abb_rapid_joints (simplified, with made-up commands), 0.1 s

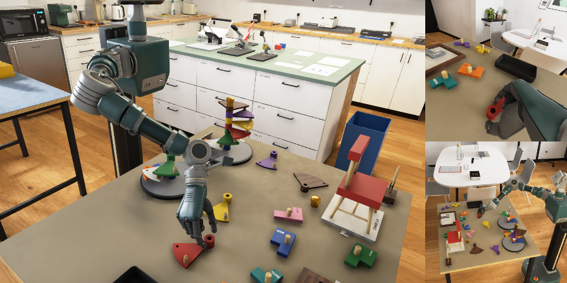R joints 96 45 -124 77 -127 63 -39, 689 -368 31, 41 7 -91, 16 -99 0, 29, tips 15 16 124, 15 76 125, 6 43 74, -10 40 66, -21 39 59. Torso joints 683. Base. Camera 1015 -834 623, -50 72 -48, 81 59 4
MoveAbsJ [96.1,44.9,-124.0,76.9,-127.3,63.0,-39.4], v10, fine, tool0;
g_MoveTo 28.5;
Set_thumb [15.1,16.4,124.1];
Set_index [15.1,76.5,125.5];
Set_middle [6.3,43.4,74.4];
Set_ring [-10.2,40.0,66.0];
Set_little [-21.2,39.4,59.3];
Set_torso [683.5];
Set_base [0.0,0.0,0.0];

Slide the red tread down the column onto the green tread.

MoveAbsJ [95.1,44.5,-124.0,76.2,-127.9,62.4,-38.7], v80, fine, tool0;
g_MoveTo 22.8;
Set_thumb [15.1,19.3,124.1];
Set_index [15.1,71.4,125.5];
Set_middle [6.3,43.5,74.0];
Set_ring [-10.3,39.9,66.0];
Set_little [-21.5,39.4,58.6];
Set_base [0.1,-0.1,0.0];
